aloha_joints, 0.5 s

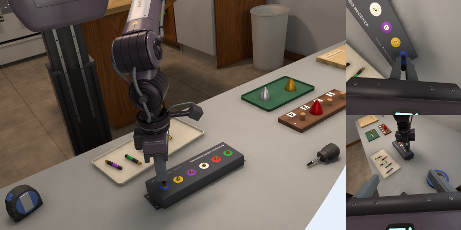R joints 65 82 -70 98 -50 45 -130, 495 -283 1075, 21 83 -52, 95 -31 -10, 110. L joints 80 -7 -107 28 -73 10 11, 608 35 872, 0 0 -100, 89 -45 0, 9. Torso joints 790. Camera 1208 -174 1383, -80 34 -50, 44 89 -11
[1.397, -0.121, -1.875, 0.485, -1.277, 0.167, 0.192, 0.08, 1.128, 1.437, -1.219, 1.703, -0.868, 0.787, -2.270, 1.00, 0.790]

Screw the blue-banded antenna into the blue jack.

[1.482, -0.115, -2.153, 0.617, -1.133, 0.405, -0.718, 0.00, 1.129, 1.435, -1.219, 1.699, -0.869, 0.788, -2.272, 1.00, 0.790]
